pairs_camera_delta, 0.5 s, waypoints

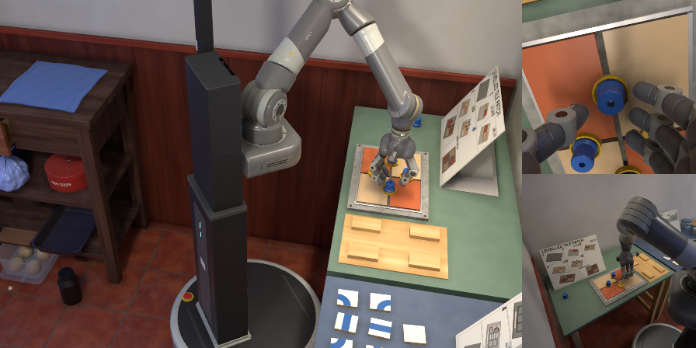R 435 11 2093, 0 78 63, -90 -28 34, 43, tips 0 -34 176, 30 33 178, 0 32 178, -30 30 178. Base. Camera 1390, 1 -78 -63

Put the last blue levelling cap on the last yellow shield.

position x=+40 y=-78 z=+57 rotation rx=-0.1 ry=-25.7 rz=-20.9 grip=-1 thumb thumb_x=+0 thumb_y=+0 thumb_z=+0 index index_x=+0 index_y=-1 index_z=+0 middle middle_x=+0 middle_y=-1 middle_z=+0 ring ring_x=+0 ring_y=+1 ring_z=+0 | base forward=+0 left=+0 turn_left=+0.0
